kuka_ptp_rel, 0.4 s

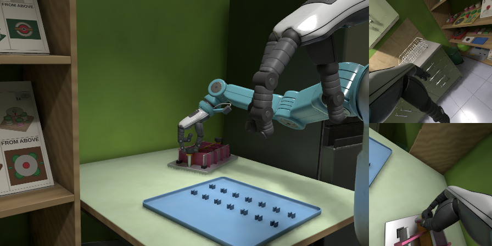R joints -43 52 87 58 88 -75 -51, 135 -793 74, 0 0 -100, 92 -38 0, 13, tips 16 26 125, 15 65 126, 7 43 72. L joints 110 6 -57 90 56 -115 67, 542 5 337, -1 0 -100, -100 0 1, 96, tips 15 12 123, 21 -106 124, 4 -106 125. Torso joints 192. Base. Camera 857 269 400, -54 -82 -18, -84 54 3

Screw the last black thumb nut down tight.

R: GRIP(14.9)
R: SET_thumb({thumb_x -14.2, thumb_y 1.1, thumb_z -0.3})
R: SET_index({index_x 12.7, index_y -1.1, index_z -0.5})
